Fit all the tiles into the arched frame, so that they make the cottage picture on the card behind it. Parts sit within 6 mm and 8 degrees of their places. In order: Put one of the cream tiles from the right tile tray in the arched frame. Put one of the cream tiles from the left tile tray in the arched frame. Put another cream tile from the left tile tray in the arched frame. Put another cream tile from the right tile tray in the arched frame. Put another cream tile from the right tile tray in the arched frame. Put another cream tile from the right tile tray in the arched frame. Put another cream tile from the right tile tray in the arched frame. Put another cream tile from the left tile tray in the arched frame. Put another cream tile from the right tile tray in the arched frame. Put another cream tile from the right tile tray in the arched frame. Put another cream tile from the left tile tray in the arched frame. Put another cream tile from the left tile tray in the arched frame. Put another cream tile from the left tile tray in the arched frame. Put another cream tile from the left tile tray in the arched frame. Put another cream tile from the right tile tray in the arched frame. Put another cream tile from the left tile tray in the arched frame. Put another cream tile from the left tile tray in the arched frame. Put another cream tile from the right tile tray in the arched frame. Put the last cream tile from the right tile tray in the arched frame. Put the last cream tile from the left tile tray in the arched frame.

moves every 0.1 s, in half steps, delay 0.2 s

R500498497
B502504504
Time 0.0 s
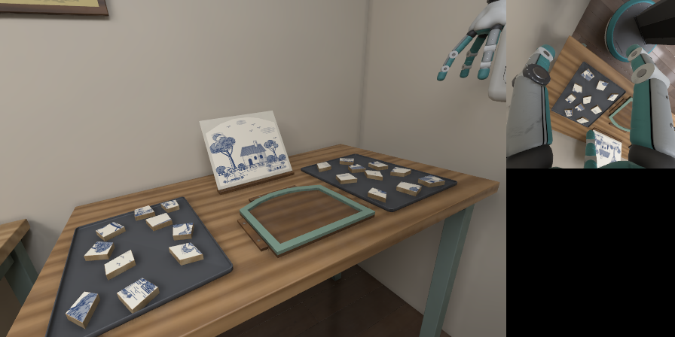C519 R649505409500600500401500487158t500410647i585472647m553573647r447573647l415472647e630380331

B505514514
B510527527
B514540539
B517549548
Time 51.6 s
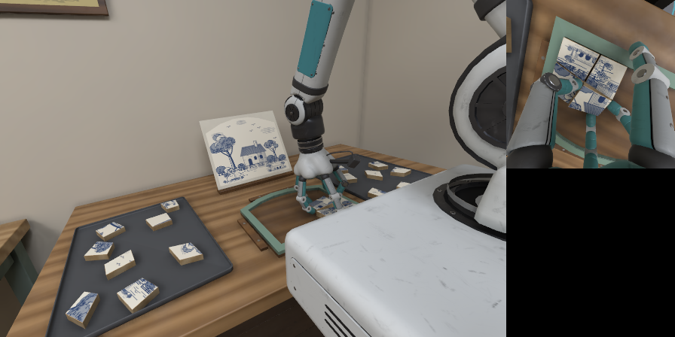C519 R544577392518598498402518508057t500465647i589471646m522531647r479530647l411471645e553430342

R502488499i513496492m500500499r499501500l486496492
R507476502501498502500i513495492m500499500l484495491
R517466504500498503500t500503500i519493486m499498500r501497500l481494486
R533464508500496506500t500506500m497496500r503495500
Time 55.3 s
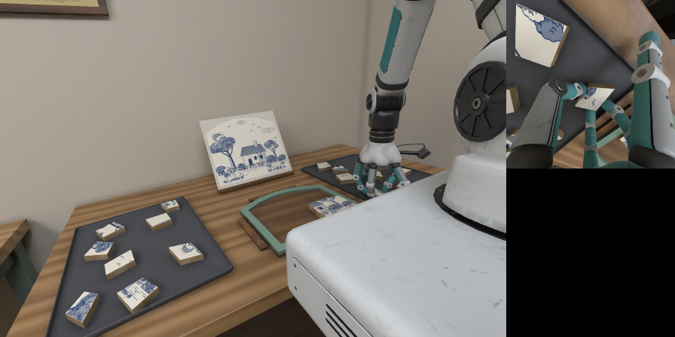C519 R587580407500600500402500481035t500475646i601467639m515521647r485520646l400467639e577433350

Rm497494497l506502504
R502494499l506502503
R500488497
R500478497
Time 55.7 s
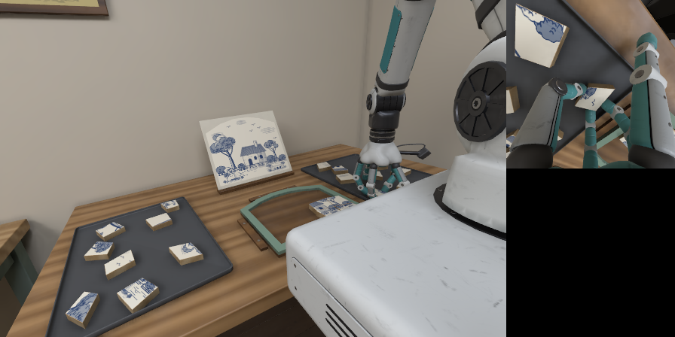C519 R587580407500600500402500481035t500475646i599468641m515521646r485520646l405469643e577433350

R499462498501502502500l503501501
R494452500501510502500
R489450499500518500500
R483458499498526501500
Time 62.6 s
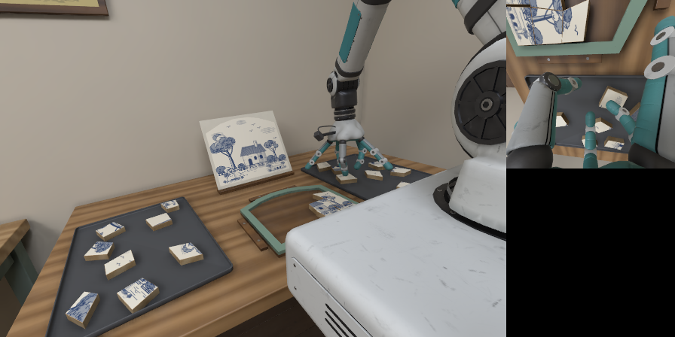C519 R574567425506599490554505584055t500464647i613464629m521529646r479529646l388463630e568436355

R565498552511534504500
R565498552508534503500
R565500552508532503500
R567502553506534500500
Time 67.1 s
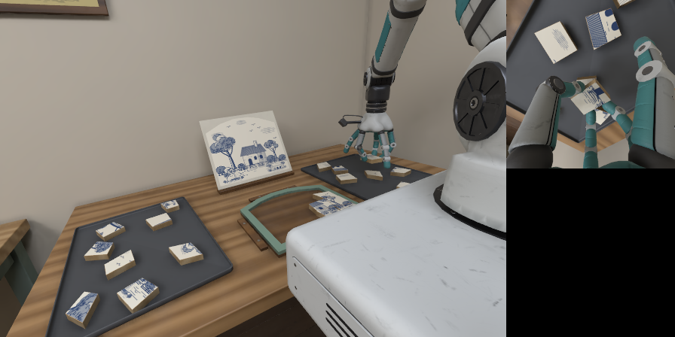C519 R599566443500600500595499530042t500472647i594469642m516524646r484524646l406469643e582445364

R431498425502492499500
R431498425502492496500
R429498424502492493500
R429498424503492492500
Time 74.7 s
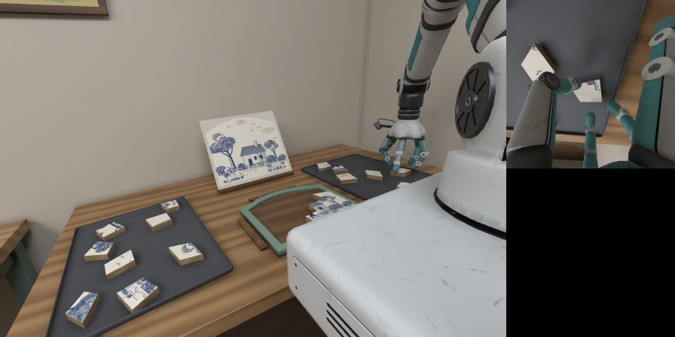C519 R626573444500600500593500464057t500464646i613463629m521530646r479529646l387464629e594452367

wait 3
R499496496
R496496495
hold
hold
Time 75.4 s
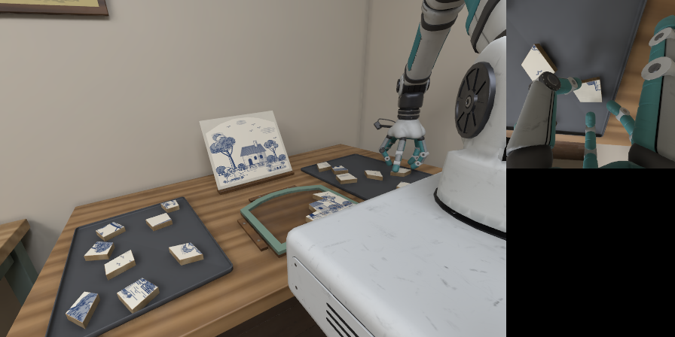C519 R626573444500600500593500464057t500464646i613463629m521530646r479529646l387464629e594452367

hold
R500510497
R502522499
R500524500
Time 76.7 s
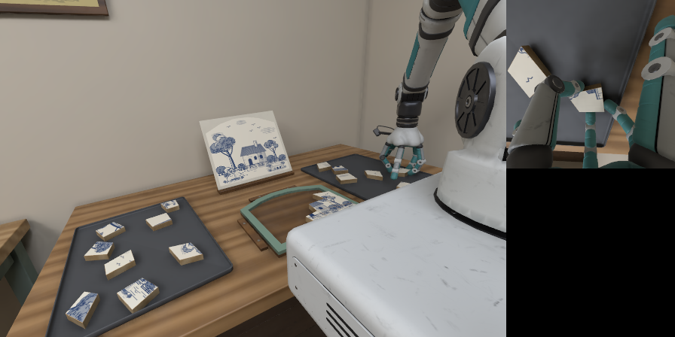C519 R626580444500600500593500463045t500470647i613463629m518525647r482525647l387464629e595455369

R497482497t500506498i494502505r504495498l506502505
R497466497500498500500i494502505m497497499l506502505
R495456494500496500500i494502505l506502505
R485452492500486500500i494502505l506502504
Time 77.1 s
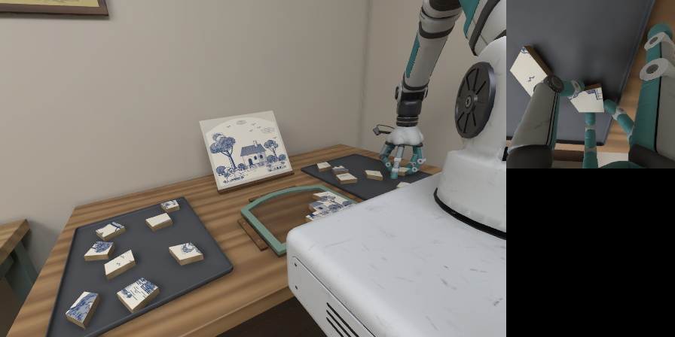C519 R626578444500600500593500463044t500470646i607465634m518524646r482524646l393465634e595454368

R474452485500476500500i494502504l506502504
R464464483500470500500l506502504
R459480480500466500500l507502504
R459490480498464501500i496501502l507502504
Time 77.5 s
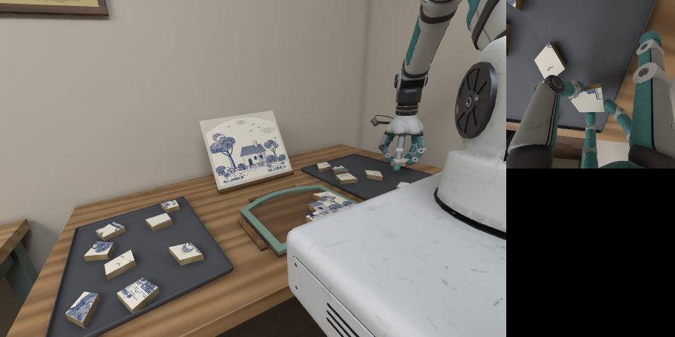C519 R622568442500600500597500476044t500471646i599468640m518524646r482524646l401468640e591446363

R459494480498462501500i495501503m496497499
R459498480500462500500i495501503l504502502
R458498478500464500500
R458498478501464502500
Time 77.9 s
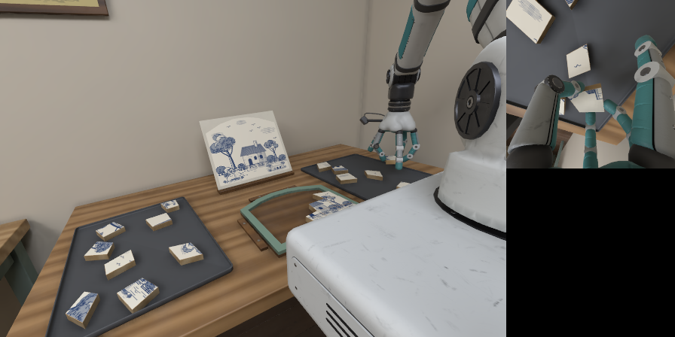C519 R614566438500600500600500500044t500471646i596469642m518524646r482524646l408470644e588443360

R459498480501464502500
R461498478500464500500
R458498478498462501500
R459498480498462501500
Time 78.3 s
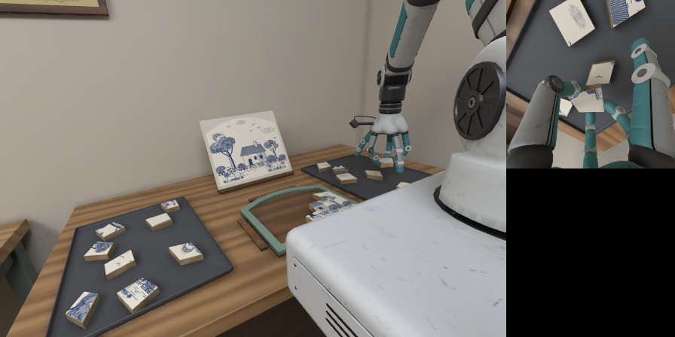C519 R604566434500600500596500528044t500471646i593470644m517524646r482524646l410471645e583439357

R459498480500464500500
R459498480500464500500
R459498480499464498500
R461498478496464498500
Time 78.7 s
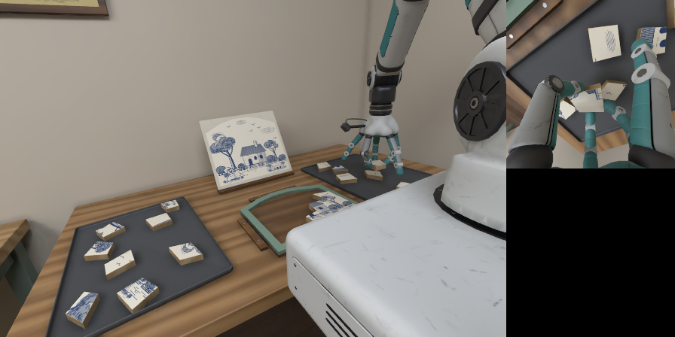C519 R595566430500600500584500554044t500471646i593470644m517524646r482524646l410471645e579436355

R459498480496464498500
R460498481497464500500
R459498480494462500500
R459498480494464500500
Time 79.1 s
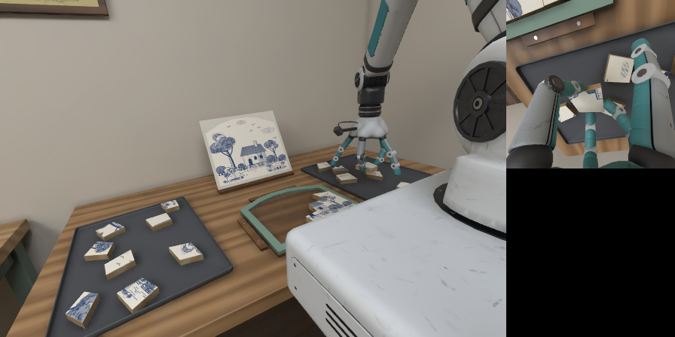C519 R586566426502600498566500575044t500471646i593470644m517524646r482524646l410471645e575434352

R459498480494464500500
R459498480496464501500
R460498481496464501500
R462498480494464500500
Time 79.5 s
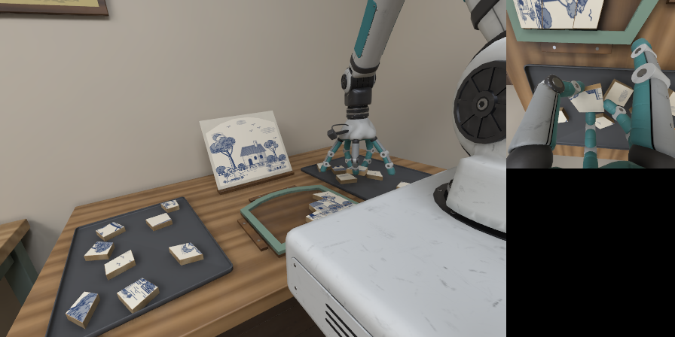C519 R577566421503600495542503591044t500471646i593470644m517524646r482524646l410471645e571433351

R459500480494462500500
R459498480496464501500
R460498481496464501500
R460498481494464502500
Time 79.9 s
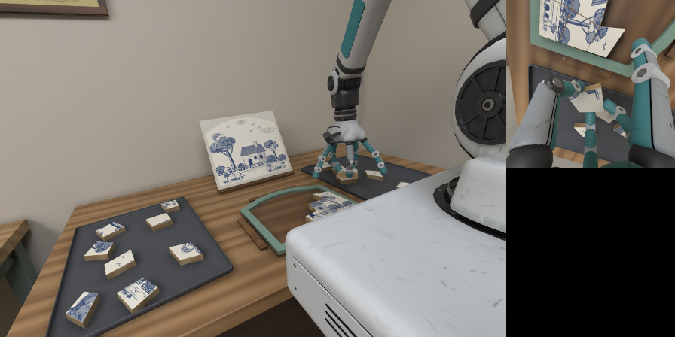C519 R568566417505600492514507599044t500471646i593470644m517524646r482524646l410471645e567432349

R461498478493464501500
R462498480493464501500
R460500481494464502500
R459500480493464504500
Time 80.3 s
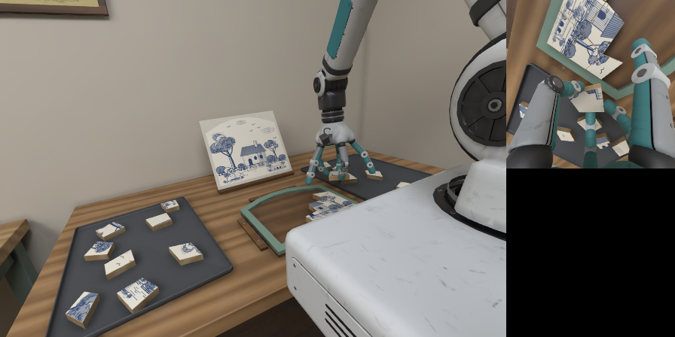C519 R559566413507599490487511598044t500471646i593470644m517524646r482524646l410471645e563431348

R459498480493464504500
R460498481494464502500
R460500481494464502500
R462504480493464504500
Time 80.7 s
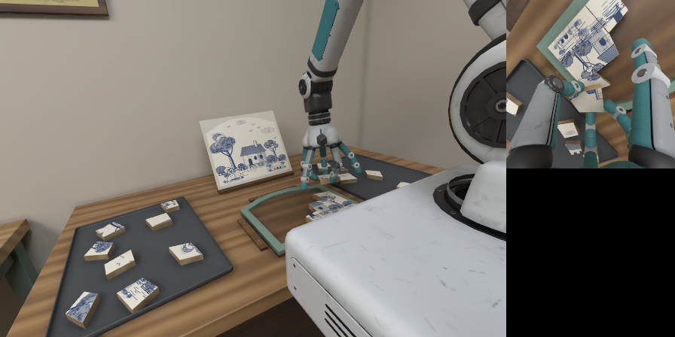C519 R550566409509599487460516590044t500471646i593470644m517524646r482524646l410471645e559431347

R463508482491466505500
R467514483493470504500
R473518487494476502500
R484518490497484503500
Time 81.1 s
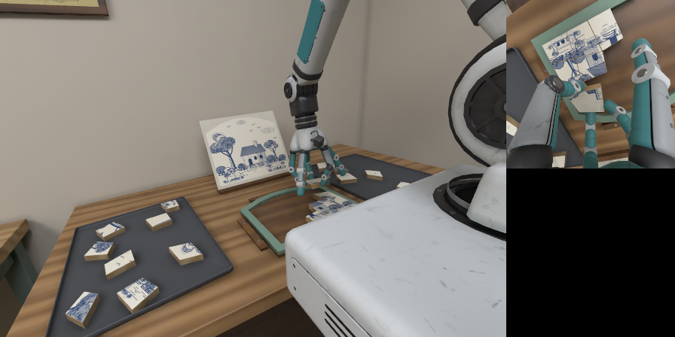C519 R541567405511598484436519575044t500471646i593470644m517524646r482524646l410471645e555432347

R493518495498492501500
R499510498
hold
R502498499501500502500
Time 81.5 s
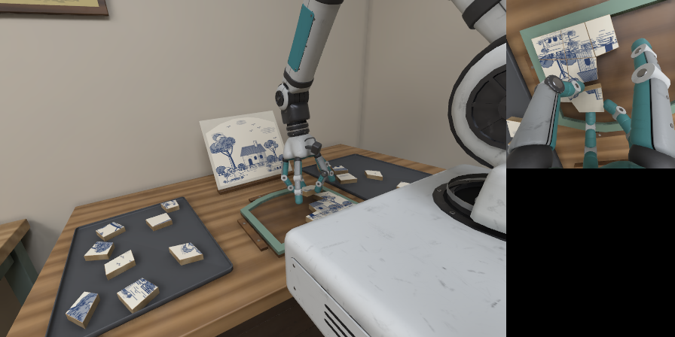C519 R537571402512598483427521565044t500471646i593470644m517524646r482524646l410471645e552434350

hold
hold
hold
hold
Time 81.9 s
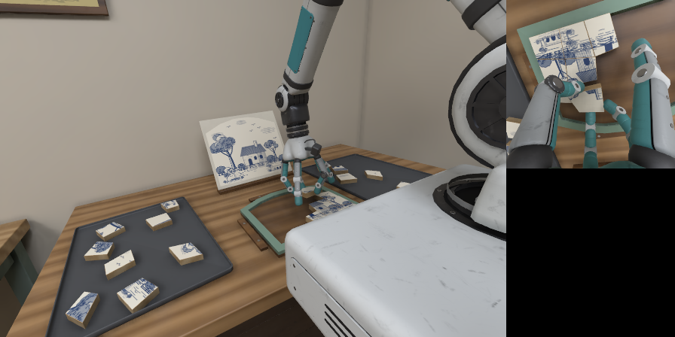C519 R536572403512598483427520565044t500471646i593470644m517524646r482524646l410471645e552434350

R504500499
R506500500
hold
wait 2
R500504500
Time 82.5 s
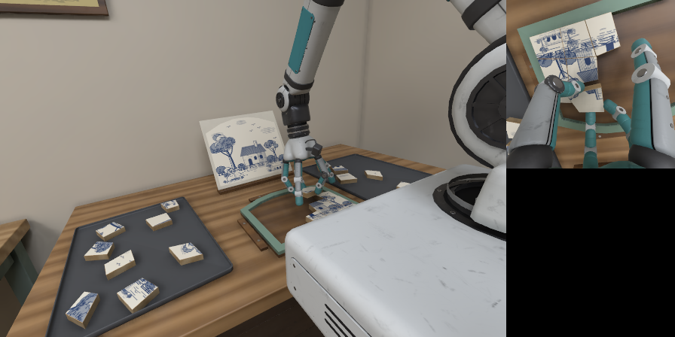C519 R537572403512598483427520565044t500471646i593470644m517524646r482524646l410471645e552434350

R498510501
R500516500
R502518499
R502516499
R503510500
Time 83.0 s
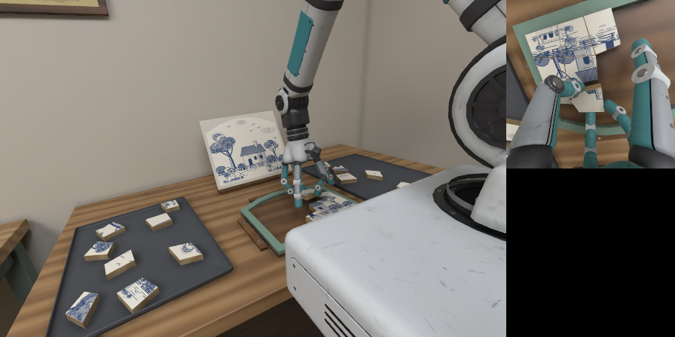C519 R536574403512598483427520565044t500471646i593470644m517524646r482524646l410471645e551435352

R510504499
R516500497
R513498497m495496498l501500500
hold
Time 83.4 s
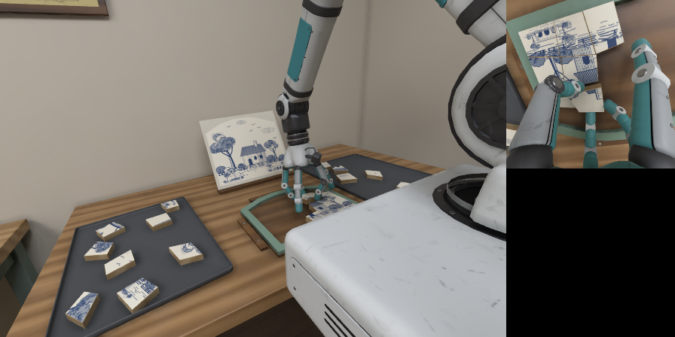C519 R537577403512598483427520565044t500471646i593470644m517524646r482524646l410471645e551437353

hold
R503498500500498500500t500503499m496497498r503495498
Rt500501500m499499500r501498500
Rt500499500m500501500r500501500
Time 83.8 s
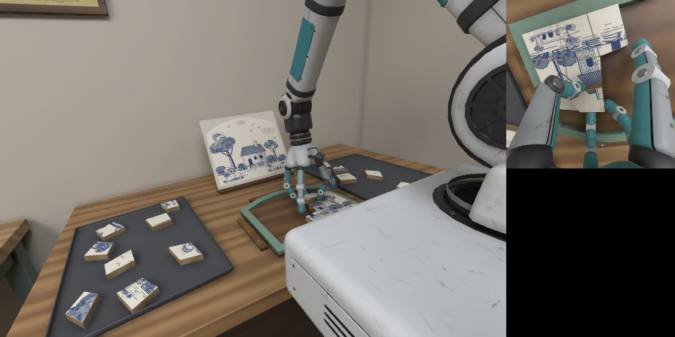C519 R538577403511598483427520565044t500471646i593470644m518524647r483525646l411471645e552436353

Rm500501500r500501500
Rt500499500m500501500r499501500
Rt500499500m500501500
Rt500497500m501502500r498502500
R502496499m502503500
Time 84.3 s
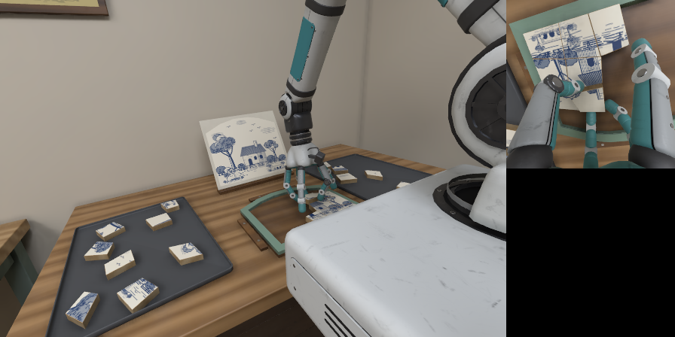C519 R538577403512598483426520564047t500469646i593470644m519526647r482526647l411471645e552436353

R502492499
R500486497t500498500i509497494m501501500l490497495
R495474494500504500500i514496490l484495491
R485462486503506500500t500498500i515495489r499501500
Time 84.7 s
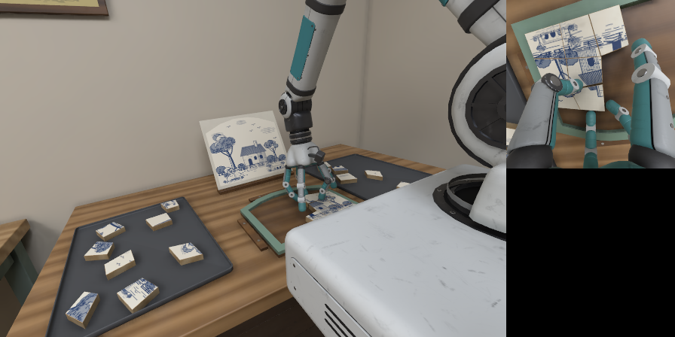C519 R538576403512598483426520564053t500467646i593470644m521529647r480528647l411471645e552436353

R468462472506510500500t500496500i512496491m502502500r497503500l488496491
R450468456506516500500l491497492
R432478445507522502500i504499497l493497494
R421488436508526501500t500499500l495498496
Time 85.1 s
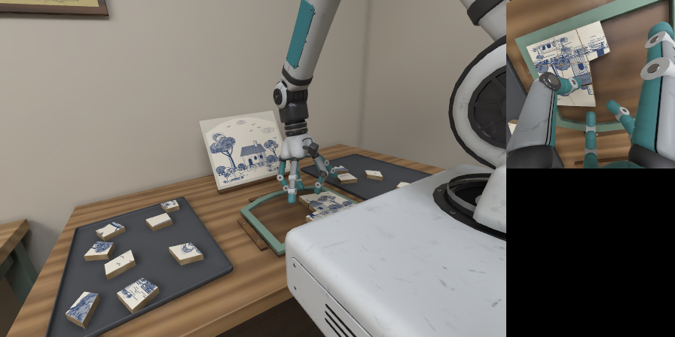C519 R533569399511598485430518569058t500463646i610464632m522530647r479530647l394466635e552432346

R417496431510528502500i501500499
R416498432508528503500
R416498432507528505500
R416498432508528503500i502499498
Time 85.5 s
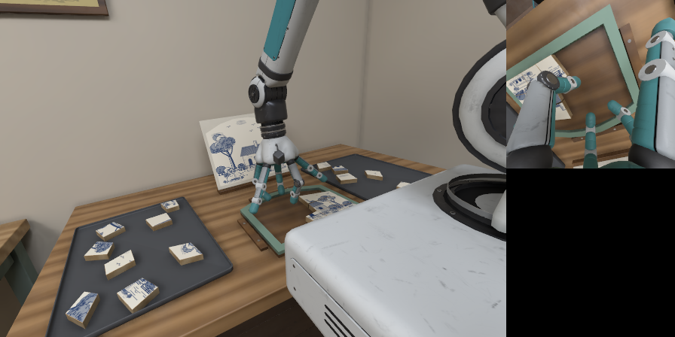C519 R513567383507599491448512584061t500462647i611464631m523531647r477531647l387463629e547427334

R417498431510528505500
R417498431508528506500
R419498433506528508500i501500499
R417500434505528506500
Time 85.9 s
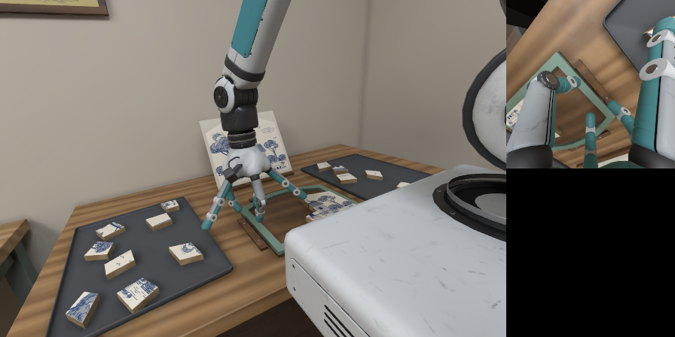C519 R496567370504600496464505593061t500462647i612463630m523531647r477531647l387463629e543427328

R414500434504528505500
R414498434503528503500
R417500434500528503500
R417504434498528501500
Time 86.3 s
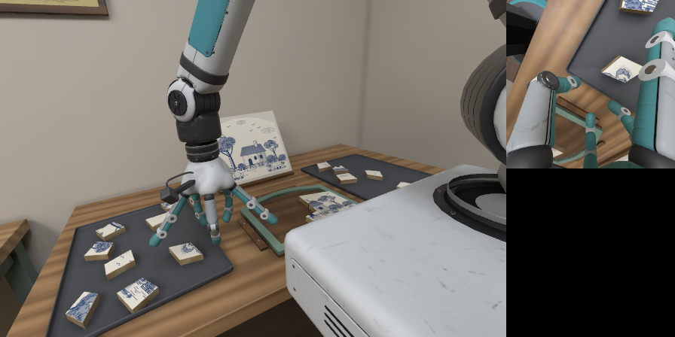C519 R477567355501600500485500599061t500462647i611464631m523531647r477531647l387463629e536427322

R417510434498528501500i502499498
R419514435498528501500
R432516445498524501500
R447516456500518503500
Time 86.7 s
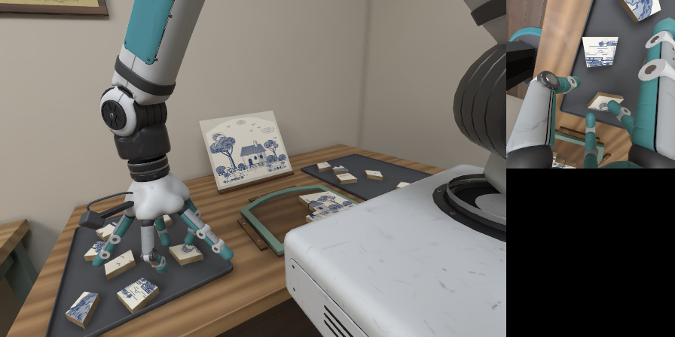C519 R458569340501600500507500600061t500462647i612464630m523531647r477531647l387463629e526431318

R465516472500512503500
R481514484
R494508492498502501500
hold
